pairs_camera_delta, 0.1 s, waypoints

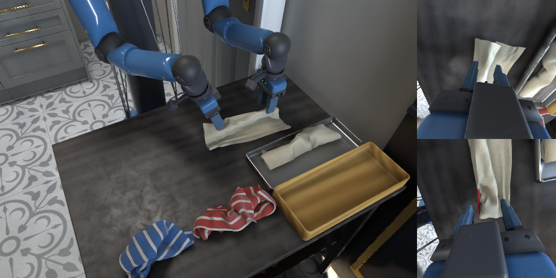R 18 -66 999, 32 49 81, 44 68 -59, 60. L 191 -112 1057, 1 65 76, 46 67 -58, 36. Base. Camera 790, -1 -65 -76

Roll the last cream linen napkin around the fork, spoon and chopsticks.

R: position x=-24 y=-2 z=+9 rotation rx=-1.3 ry=-1.7 rz=+3.8 grip=-40 | L: position x=+12 y=+17 z=-6 rotation rx=+0.4 ry=-0.1 rz=+0.1 grip=-22 | base forward=+0 left=+0 turn_left=+0.0
